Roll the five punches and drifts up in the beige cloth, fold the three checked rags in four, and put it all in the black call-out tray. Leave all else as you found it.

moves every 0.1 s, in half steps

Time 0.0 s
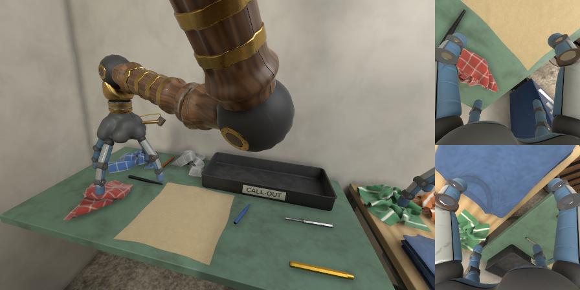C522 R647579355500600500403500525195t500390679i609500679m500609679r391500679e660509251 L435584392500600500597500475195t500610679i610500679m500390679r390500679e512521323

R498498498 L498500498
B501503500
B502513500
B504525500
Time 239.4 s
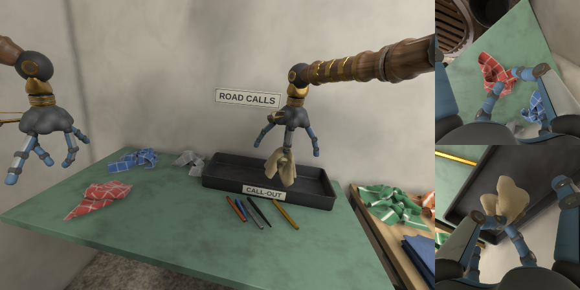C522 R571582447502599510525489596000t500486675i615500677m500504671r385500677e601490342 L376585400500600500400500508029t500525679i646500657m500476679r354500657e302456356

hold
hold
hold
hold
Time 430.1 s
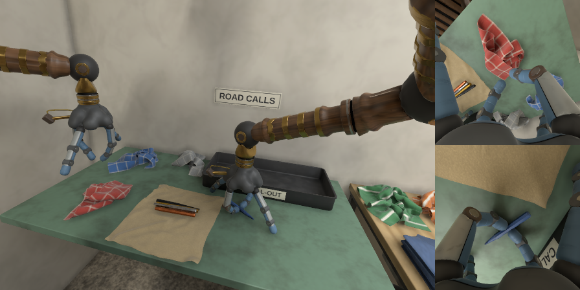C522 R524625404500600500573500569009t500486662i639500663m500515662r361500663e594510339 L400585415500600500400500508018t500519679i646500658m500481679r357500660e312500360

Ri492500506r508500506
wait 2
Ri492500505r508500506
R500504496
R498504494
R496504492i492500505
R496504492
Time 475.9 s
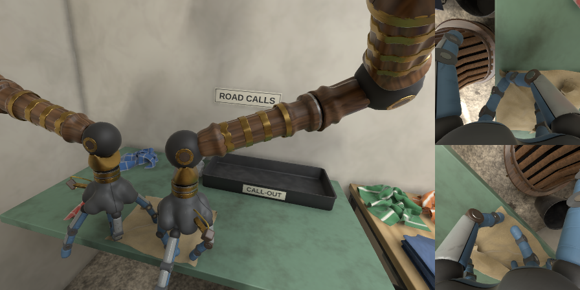C522 R484618351500600499402500521025t500478679i647500657m500522679r354500658e580508354 L434621365500600500442500581000t500509677i616500677m500494675r384500677e338514380

R502502496502500500500
R502506494
R502506492
R504506494
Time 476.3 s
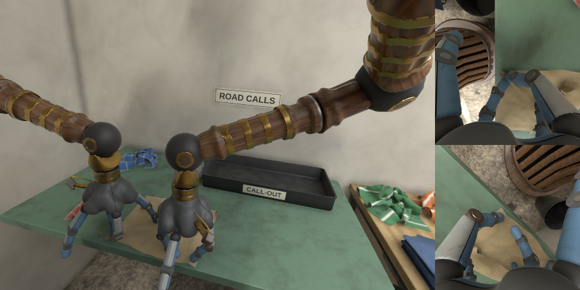C522 R484620350500600500402500522025t500478679i646500657m500522679r354500658e580509354 L434621365500600500442500581000t500509677i616500677m500494675r384500677e338514380

R502504496
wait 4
R502502498
hold
R500502498
R500504498
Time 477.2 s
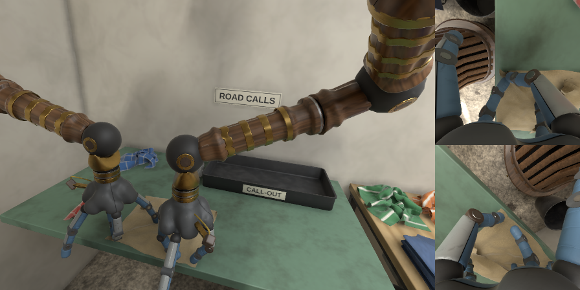C522 R485620350500600500402500522024t500478678i646500657m500522678r354500658e580509353 L434621365500600500442500581000t500509677i616500677m500494675r384500677e338514380

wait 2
Rm500499500
R498502498t500503499i498500502m500495498r503500503
R496502500t500505497i493500506m500492496r508500506
R494502500i490500508
R494502500t500503499i491500507r508500506
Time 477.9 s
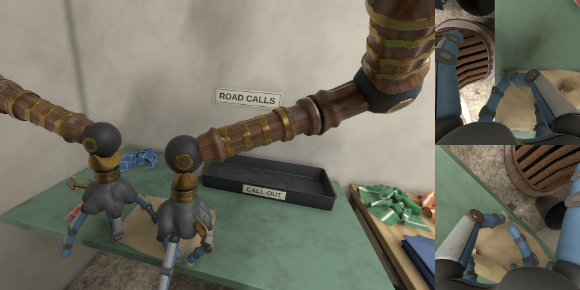C522 R484621350500600500402500522013t500482676i641500662m500515675r361500663e579510354 L434621365500600500442500581000t500509677i616500677m500494675r384500677e338514380

Ri492500506r508500506
Rt500496503i509500493m500506504r492500494
Rt500499503m500503504r490500492
Rt500500503
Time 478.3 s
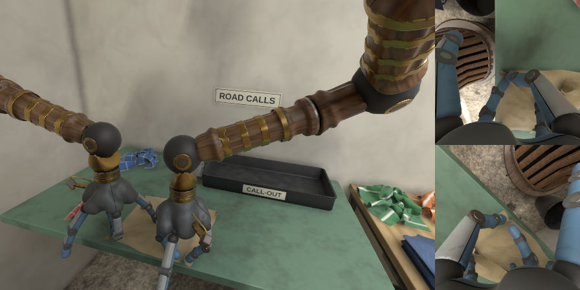C522 R483621350500600500402500522014t500483677i640500663m500516676r361500664e579510354 L434621365500600500442500581000t500509677i616500677m500494675r384500677e338514380

Rt500499501i503500498m500499500r497500497
Rt500504498i498500502m500493497r506500505
Rt500505498i492500506m500492496r508500506
Rr508500506
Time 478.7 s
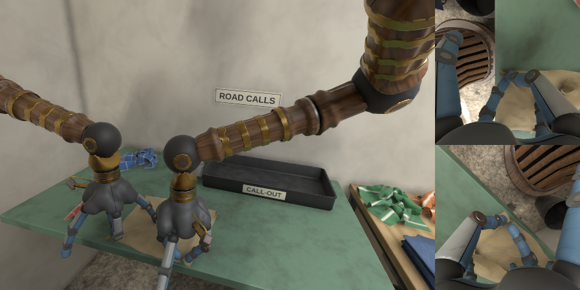C522 R483621350500600500402500522009t500485677i643500660m500514676r358500660e579510354 L434621365500600500442500581000t500509677i616500677m500494675r384500677e338514380

Rt500502499i492500506r508500506
Ri492500506r508500505
Rt500499503i509500492m500503504r490500493
hold
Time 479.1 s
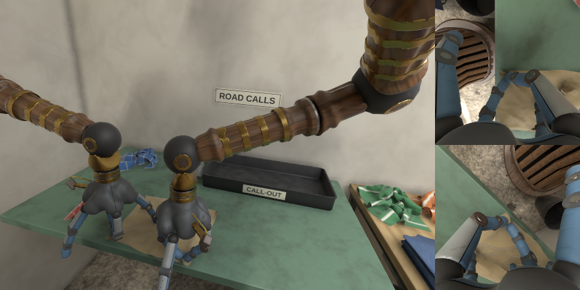C522 R483621350500600500402500522001t500489676i634500667m500510675r366500667e579510354 L434621365500600500442500581000t500509677i616500677m500494675r384500677e338514380

Rt500500503m500502504
Rt500502502m500498502
Rt500503501m500497501
Rt500504501m500496501
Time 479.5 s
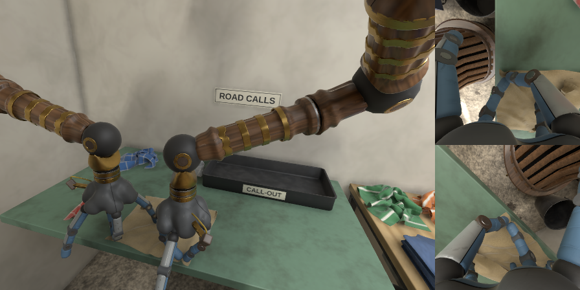C522 R483620350500600500402500522000t500491679i645500657m500510679r355500659e579510354 L434621365500600500442500581000t500509677i616500677m500494675r384500677e338514380

Rt500500499m500494502
Rt500504498m500495498r499500499
Rt500509496i498500502m500490494r502500502
R504508496t500510496i494500505m500491493r507500506
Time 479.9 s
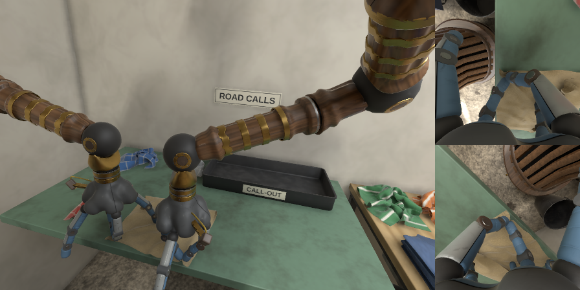C522 R483620350500600500402500521000t500491679i645500657m500507680r356500659e579509354 L434621365500600500442500581000t500509677i616500677m500494675r384500677e338514380

Ri492500506r510500508
Ri492500506r510500508
Ri492500506r508500506
Ri492500505r506500504
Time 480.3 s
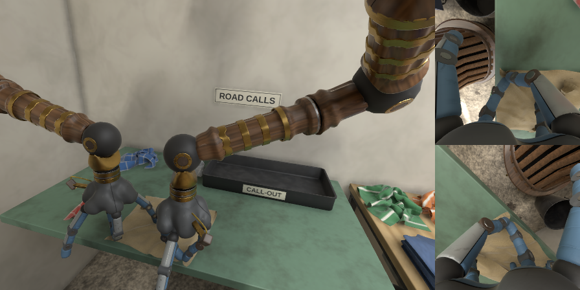C522 R483620350500600500402500522000t500493679i636500664m500507679r366500668e579510354 L434621365500600500442500581000t500508677i616500677m500494675r384500677e338514380

Ri492500505
Ri492500505r503500502
Rr504500503
Rt500509495i495500503m500489493
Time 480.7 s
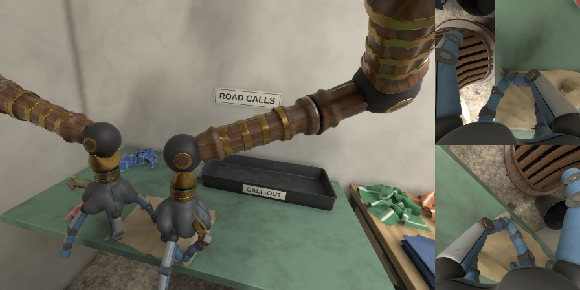C522 R483620350500600500402500522000t500493679i627500670m500507679r370500671e579510354 L434621365500600500442500581000t500508677i616500677m500494675r384500677e338514380

Rt500511493i495500503m500485490r502500501
Rt500512493i495500503m500484490r499500499
Ri495500503
Ri495500503r501500501
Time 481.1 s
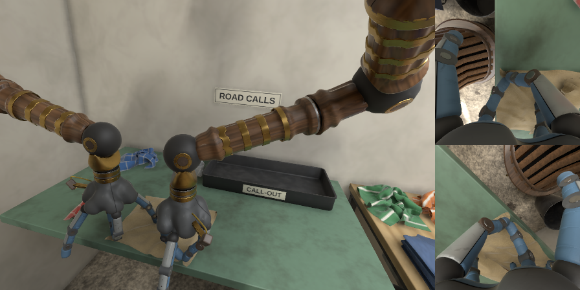C522 R483620350500600500402500522000t500494679i622500673m500507679r372500671e579510354 L434621365500600500442500581000t500508677i616500677m500494675r384500677e338514380

Ri495500503r504500502
Ri495500503r503500502
Rr500500499
Rr501500500
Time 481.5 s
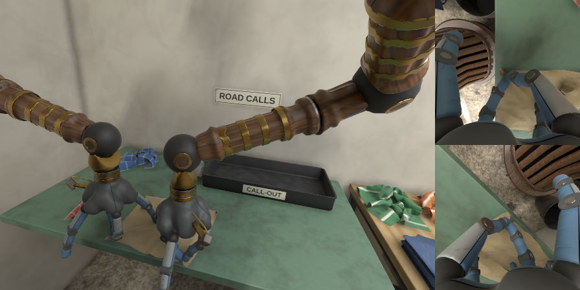C522 R483620350500600500402500522000t500494679i616500677m500507679r375500673e579510354 L434621365500600500442500581000t500508677i616500677m500494675r384500677e338514380

Rr502500501
Rr506500503
R502504498
R502500500 L502494500
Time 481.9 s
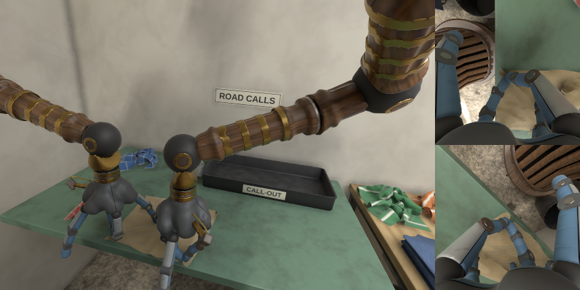C522 R483620350500600500402500522000t500494679i616500677m500507679r379500675e579509354 L434621365500600500442500581000t500508677i616500677m500494675r384500677e338514380

R502494502r503500501 L502488502
R502484504r503500501 L502480504
R504476504r503500501 L502476506
R504476506r503500501 L502476506
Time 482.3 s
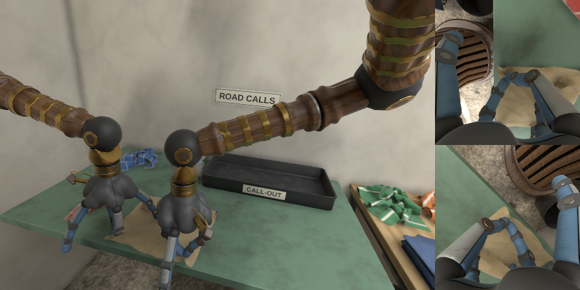C522 R484617351500600500402500522000t500494679i616500677m500508679r383500676e580508354 L434617366500600500442500581000t500509677i616500677m500494675r384500677e337512381

R502480506 L504480504t500502502i523500486m500494504r477500487
R502488502 L504488502t500499502i530500480m500498504r470500481
Rt500511494m500484491
R500500498r499500500 Lt500496500m500502501
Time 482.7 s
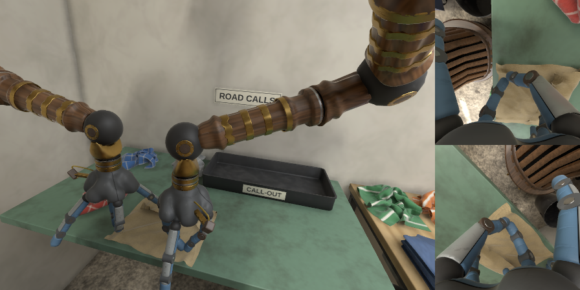C522 R484615353500600500402500522000t500494679i616500677m500508679r385500677e581506355 L434614367500600500442500581000t500509679i641500661m500491679r358500661e337511382

R500498498t500508496i497500501m500488494r503500501 Lt500498499i504500497m500503499
Rt500502499i503500499m500497498r497500499 Lt500494497i498500502m500509495r501500500
Rt500501498i512500494r488500494 Lt500491495i494500505m500513492r506500505
Rt500501498i519500490m500498498r481500490 Lt500496498i492500506m500505497r509500507
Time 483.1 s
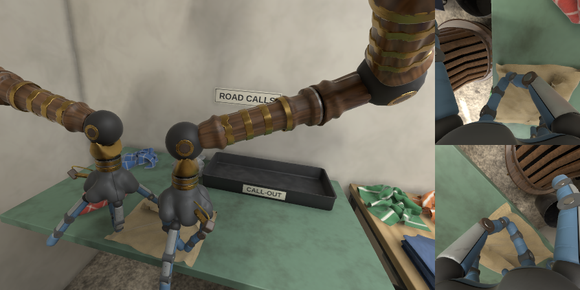C522 R484614353500600500402500522000t500492680i619500676m500508680r382500676e580506355 L434614367500600500442500581000t500507679i643500660m500492678r360500663e337511382

Rt500503498i518500489m500496497r482500489 Li492500506m500504498r504500503
Rt500504498i510500494m500495497r491500494 Lt500498499i494500505
Rt500502499i505500497m500497498r495500497 L502498498500496500500t500500499i497500503m500502498
Rt500492500i506500496m500506500r494500496 L502498496500492500500t500508500i503500498m500494499r495500496
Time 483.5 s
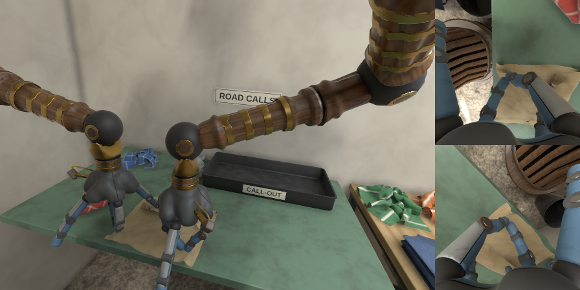C522 R484614353500600500402500522000t500492679i636500666m500508679r365500666e580506355 L434614367500600500441500581000t500508679i636500666m500492679r368500669e337511381

R500500496t500483501i509500493m500517500r490500493 L502500494500486500500t500516501i509500493m500484500r487500490
Rt500481501i507500494m500520500r491500492 L504500492500476500500t500518501i510500492m500481501
R500502494t500486500 L507500490500472500500t500513500
Rt500494499i505500496m500508501r496500497 L507500490502472500500m500493501r492500493
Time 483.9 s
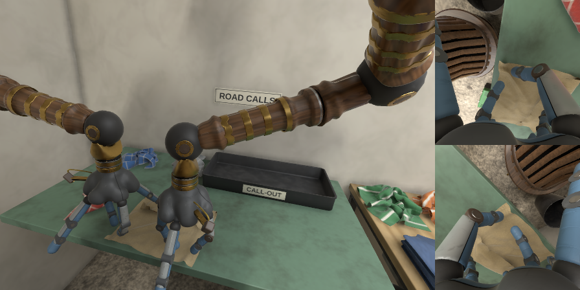C522 R484615352500600500402500522028t500476680i642500661m500523678r357500661e580506355 L435614367500600500431500572027t500524679i644500659m500477678r359500662e336515377

R500500496r497500497 L505500490502470500500r495500496
R500500496r495500496 L505500490500470500500
Rr498500498 L507500490500472500500
R500500496 L506500492500472500500
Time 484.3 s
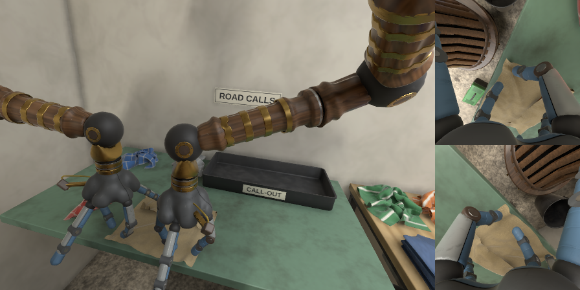C522 R484615352500600500402500522036t500472679i646500658m500528679r355500658e580506355 L436615365500600500416500555034t500527679i646500658m500473679r354500658e335522371

R498500496t500501500m500499499 L506500492500472500500
R498500496 L506502492502472500500
R500500496 L505502490502476500500e502528472
L502500492500482500500e501522476
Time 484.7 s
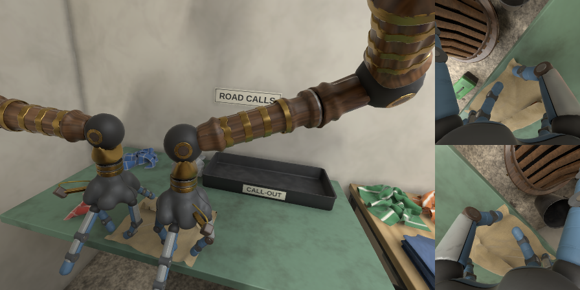C522 R483615351500600500402500522034t500473679i646500657m500527678r354500658e580507355 L437615363500600500406500535034t500527679i646500658m500473679r354500657e335527365

L502498494500488500500
R500500498 L502498498
L502500498
hold
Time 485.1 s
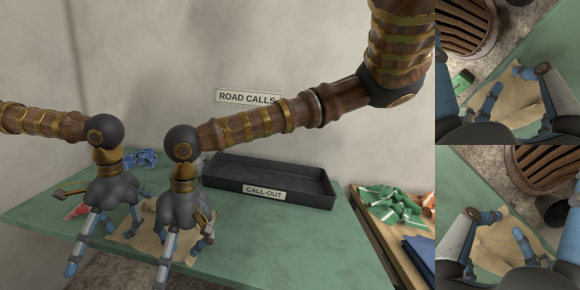C522 R483615351500600500402500522034t500473679i646500657m500527678r354500658e580507355 L437615363500600500404500528034t500527679i646500658m500473679r354500657e335529363

hold
R500504496502502500500 L502504498500496500500
R498510496 L502510500500492500500
R498514498500502500500 L502514502500490500500
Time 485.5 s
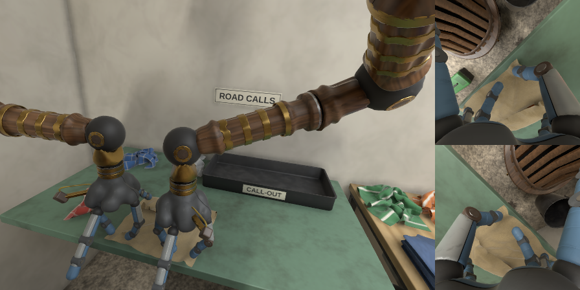C522 R483616351500600501403500522034t500473679i646500657m500527678r354500658e580508354 L438616363500600500403500526034t500527679i646500658m500473679r354500657e335530362

R498514498500504500500 L502514502500488502500
R498514496500504500500 L502514502500490502500
R498512496 L502512502500490500500
R500508498500502500500
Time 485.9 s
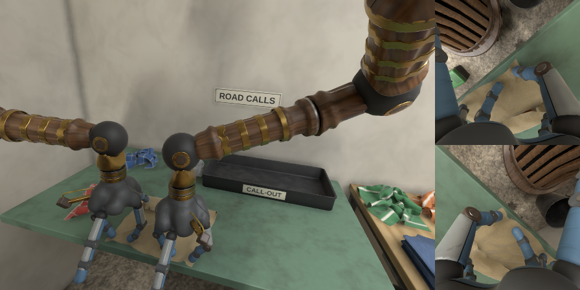C522 R483620351500600500403500525034t500473679i646500657m500527678r354500658e579511353 L438620364500600499401500517034t500527679i646500658m500473679r354500657e336533360

L500502498
L500500498
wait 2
R500500498
R500502496 L500502498
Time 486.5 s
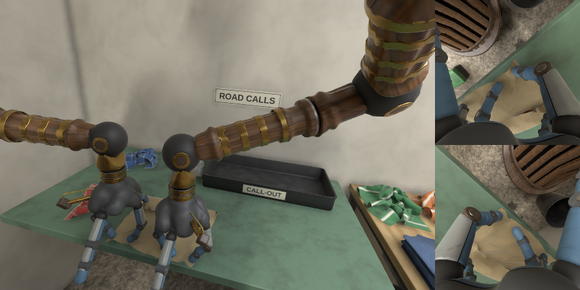C522 R483620351500600500403500525034t500473679i646500657m500527678r354500658e579511353 L438620364500600500401500517034t500527679i646500658m500473679r354500657e336533360

R500504496
R500506498
Rm500500501
Lt500499500
Rt500502499i499500501m500497499r501500501
Rt500506497i495500504m500492496r506500505
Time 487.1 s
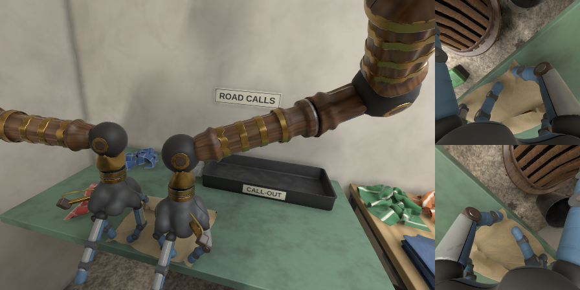C522 R482620351500600500403500525031t500474678i646500657m500525678r354500658e578511353 L438620364500600500401500517033t500526679i646500658m500474679r354500657e336533360

Rt500507497i493500506m500490495r508500506 Lt500498500m500502500
Ri492500506r508500506 L502502496t500498499i499500500m500504498r501500501
R498502498i492500506m500497499r508500506 L504502496t500495498i496500503m500508497r505500504
R496500500i492500506m500499500r508500506 L506502496t500494497i492500506m500510495r507500506
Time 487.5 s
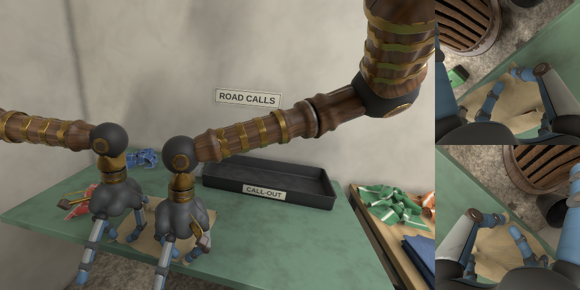C522 R482621351500600500403500525015t500481675i637500665m500516674r364500665e578512353 L438621364500600500401500517024t500523677i643500660m500479677r357500660e336533360

R502498498t500497504i508500493m500506505r491500493 L500498498i492500506m500508497r508500506
Rt500495503i509500493m500505503r490500492 Li492500506r508500506
Rt500499501i504500497m500499500r496500497 Li492500506r508500506
Rt500503499i492500506m500493497r508500506 Lt500499500i492500505r508500505
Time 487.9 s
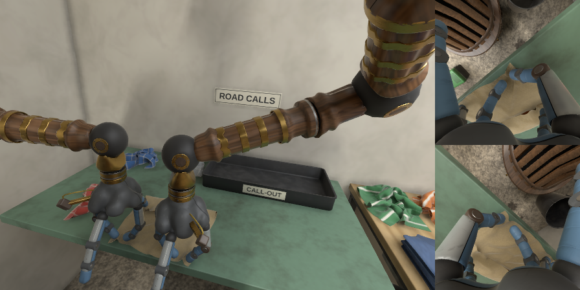C522 R482621351500600500403500525019t500480676i642500661m500519676r358500661e579511353 L438620364500600500401500517014t500519675i634500667m500485674r366500667e336533360

Ri492500506r508500506 Li492500505m500501500r508500505
Ri492500506r508500506 Lt500499500i492500505r508500505
Rt500494503i500500501m500508504r500500501 Lt500506504i499500501m500492505r500500501
R500500498t500498503i511500491m500504505r489500491 Lt500501503i518500487m500496504r482500487
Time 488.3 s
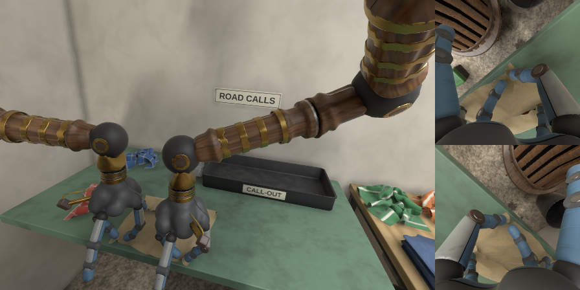C522 R482621351500600500403500525014t500483676i635500666m500516676r365500666e579511353 L438620364500600500401500517019t500521677i627500671m500482677r371500671e336533360

Rt500499503 Lm500498504
Lt500496501m500503501
Rt500502501m500498501 Lt500496500m500504500
Rt500503501m500497501 L500502498t500495500m500505500
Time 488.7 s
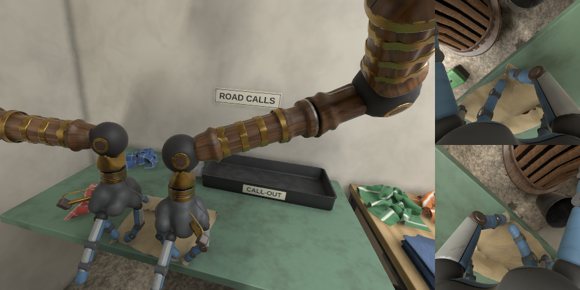C522 R482620351500600500403500525012t500484678i645500658m500516678r355500658e579511353 L438620364500600500401500517015t500518679i645500658m500483679r354500658e336533360

Rt500503501m500497501 L500504498t500495500m500505500
Rt500503501m500497501 Lt500496500m500504500
Rt500503501m500497501 Lt500496501m500504501
Rt500504501m500496501 Lt500496501m500504501
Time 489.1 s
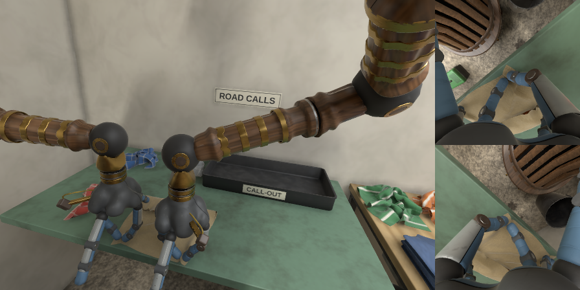C522 R482620351500600500403500525001t500490678i646500657m500510678r354500657e579511353 L438620364500600500401500517002t500511679i645500658m500489679r354500658e336533360

Rt500504501m500496501 L500504498t500496500m500504500
Rm500501500 Lt500495500m500505501
R502506498t500504498i499500501m500494497r501500501 Lt500494500m500499500
R502506498t500508495i495500504m500488493r504500504 Lt500494501
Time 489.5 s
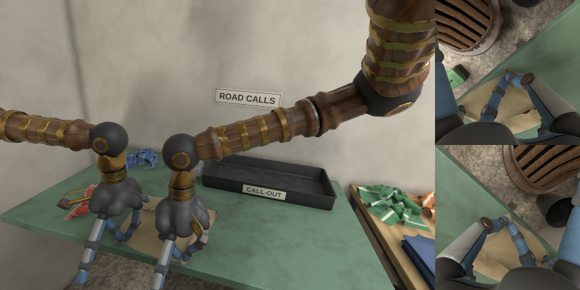C522 R482620351500600500403500525000t500491680i645500658m500511680r355500658e579511353 L439620364500600500401500517000t500507680i645500658m500492680r354500658e336533360

R500504498t500509495i492500506m500485493r508500506 L496504500t500494499m500505499
Rt500509495i492500506r508500506 Lt500496496i498500502m500511497r502500501
R502502498i492500506r508500506 Lt500494494i493500505m500517494r506500505
Ri492500506r508500506 Lt500491493i492500506m500517493r507500506
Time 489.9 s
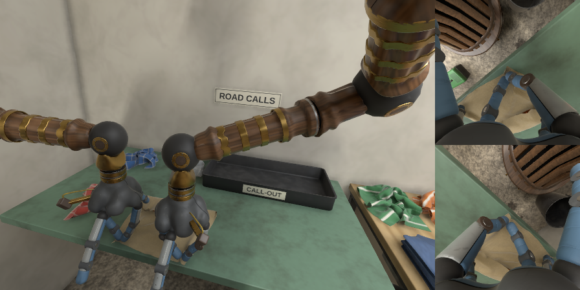C522 R482620351500600500403500525000t500491680i637500664m500510680r363500664e579511353 L438620364500600499401500517000t500507680i643500659m500493681r357500660e336533360

Ri492500505r508500505 Li492500506r508500506
Ri492500505r508500505 Li492500506r508500506
Ri492500505r508500505 Li492500505r508500506
Ri493500504r508500504 Li492500505r508500505
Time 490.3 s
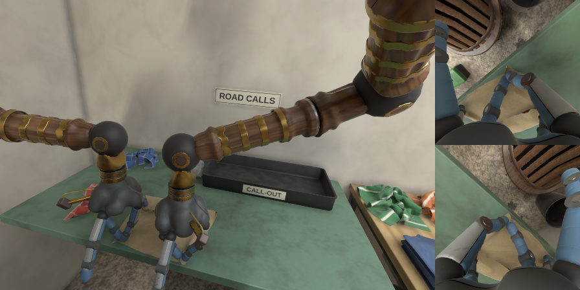C522 R482620351500600500403500525000t500491680i627500671m500510680r373500671e579511353 L439620364500600499401501517000t500509681i632500668m500495681r367500668e336533360

Rt500513493i494500504m500482490r507500504 Lt500485492i492500505m500519490r508500505
Rt500515491i494500504m500480487r507500504 Lt500483490i494500504m500522488r508500505
Ri494500503m500479487r505500503 Li494500504r508500505
Ri493500504r506500503 L498506500i493500504r508500505
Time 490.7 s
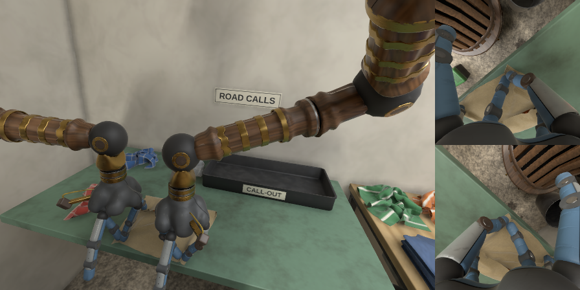C522 R482620351500600500403500525000t500491680i620500675m500509680r381500675e579511353 L439620364500600499401500517000t500509681i624500672m501496681r376500674e336533360

Li493500504r506500503
Li493500504m499521487r503500501
Li494500503
Lr502500501
